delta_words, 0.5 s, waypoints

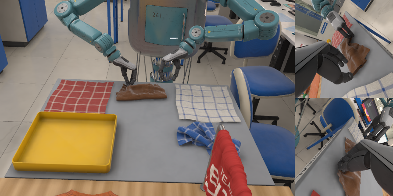R -55 669 1092, 5 96 -26, 100 -6 -3, 0, tips 14 46 125, 20 52 126, 3 45 125. L 127 608 1063, -2 94 -35, 99 8 15, 30, tips 15 -24 124, 21 -69 125, 4 -69 125. Base. Camera 685, 3 56 83, 100 -5 0

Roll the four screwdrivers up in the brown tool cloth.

R up 5 tipaway 1 ccw 1 tipleft 1 open 14t502485500i501514501m500517501 L left 8 down 4 away 7 tipaway 3 ccw 1 open 1t500500500i500500500m500500500 B500501500
